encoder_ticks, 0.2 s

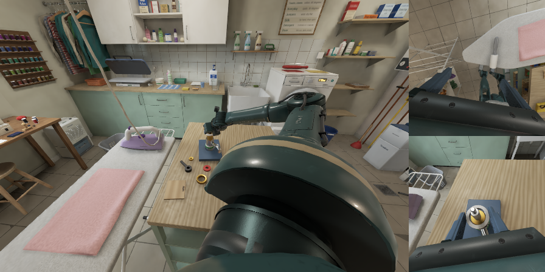R joints 58 100 -81 96 -132 37 66, 406 -676 149, 53 -47 -71, -66 -76 1, 49. L joints -24 137 37 88 132 -94 25, 436 322 427, 0 0 -100, 0 -100 0, 110. Torso joints 478. Base. Head -58 33. Camera 76 -76 565, 44 -71 -55, -85 -53 0
2704,3187,1126,3139,549,2468,2800,49,1776,3601,2472,3054,3544,974,2332,110,478,0,0,2048,1385,2426

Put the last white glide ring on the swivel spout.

2702,3184,1123,3137,544,2464,2806,41,1776,3601,2472,3054,3544,974,2332,110,478,0,0,2048,1385,2426
